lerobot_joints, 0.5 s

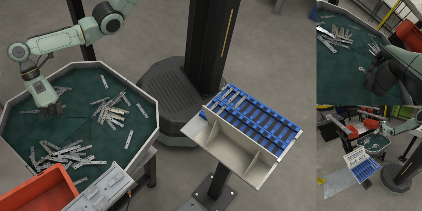R joints -2 41 54 39 -97 -92, 681 144 40, 0 3 -100, -13 99 3, 0, tips 22 42 129, 25 68 130, 8 53 76, -13 50 68. Torso joints 452. Base. Camera 620 923 1010, -26 -52 -81, -89 45 -1
{"j1.pos": -1.6, "j2.pos": 40.8, "j3.pos": 53.6, "j4.pos": 39.0, "j5.pos": -97.0, "j6.pos": -92.2, "grip.pos": 0, "thumb_x.pos": 22.4, "thumb_y.pos": 41.7, "thumb_z.pos": 128.8, "index_x.pos": 24.7, "index_y.pos": 67.6, "index_z.pos": 130.4, "middle_x.pos": 8.4, "middle_y.pos": 53.2, "middle_z.pos": 76.0, "ring_x.pos": -13.4, "ring_y.pos": 50.3, "ring_z.pos": 67.9, "t1.pos": 452.3, "forward.pos": 0.0, "left.pos": 0.0, "turn_left.pos": 0.0}

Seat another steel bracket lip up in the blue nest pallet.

{"j1.pos": -6.0, "j2.pos": 27.9, "j3.pos": 81.1, "j4.pos": 40.9, "j5.pos": -106.3, "j6.pos": -79.9, "grip.pos": 0, "thumb_x.pos": 23.3, "thumb_y.pos": 47.0, "thumb_z.pos": 126.0, "index_x.pos": 25.4, "index_y.pos": 63.6, "index_z.pos": 128.1, "middle_x.pos": 8.3, "middle_y.pos": 53.2, "middle_z.pos": 75.9, "ring_x.pos": -13.4, "ring_y.pos": 52.1, "ring_z.pos": 67.3, "t1.pos": 452.3, "forward.pos": 0.0, "left.pos": 0.0, "turn_left.pos": 0.0}
